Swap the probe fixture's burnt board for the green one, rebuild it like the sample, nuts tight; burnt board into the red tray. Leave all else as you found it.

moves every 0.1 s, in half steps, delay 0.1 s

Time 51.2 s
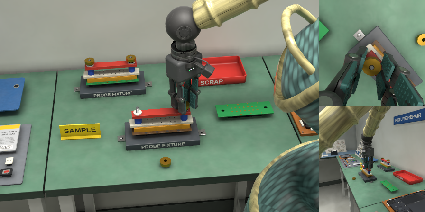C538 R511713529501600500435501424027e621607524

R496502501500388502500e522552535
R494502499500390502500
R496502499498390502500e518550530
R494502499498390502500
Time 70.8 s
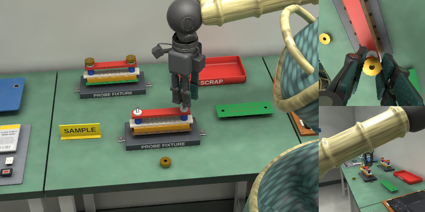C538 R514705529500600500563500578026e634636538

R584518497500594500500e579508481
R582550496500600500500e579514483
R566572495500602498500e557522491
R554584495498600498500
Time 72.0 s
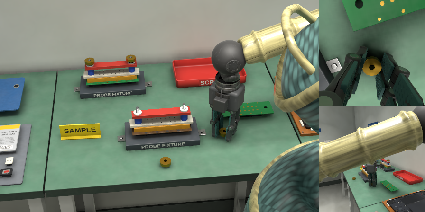C538 R539736528500600500587500450028e654646536

hold
R498498498
hold
hold
hold
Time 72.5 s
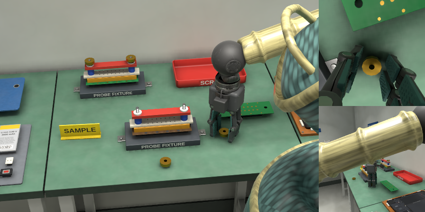C538 R539736528500600500587500450040e654646536

R500494500
R500486500
R500474500
R498460500500502500500
R488440500500520500500e498474491
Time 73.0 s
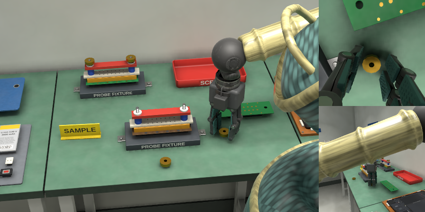C538 R539732528500600500587500450040e655644534

R478422500500538498500e485462491
R465412501500548498500e473452491
R453416499500550500500e461446490
R437436500500552500500e438444496
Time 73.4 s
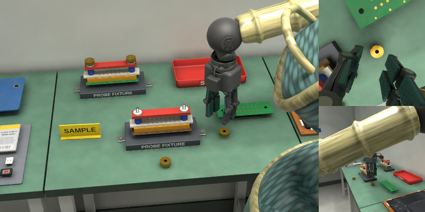C538 R533715528500600500569500428040e650634532

R420460500500554500500e416450502
R406482502500552500500e401456505
R404496501500550500500e395464503
R408502500500546500500e402470501
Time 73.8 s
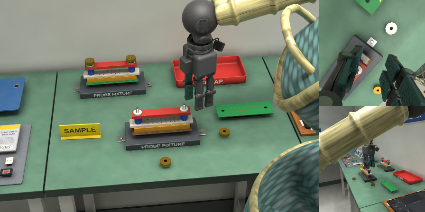C538 R515708528500600500536500407040e630624533

R420502500502540500500e414476499
R443500501502528500500e441484498
R465500499500518502500
R484500499
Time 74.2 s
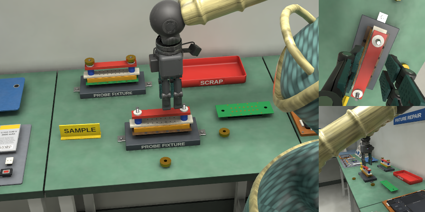C538 R500708528501600500511500401040e615620533

hold
hold
hold
hold
R502508500
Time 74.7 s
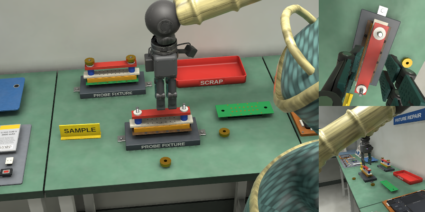C538 R499708528500600500509500400040e615620533

R504518501
R504528501
R502534500
R500530498e495514507
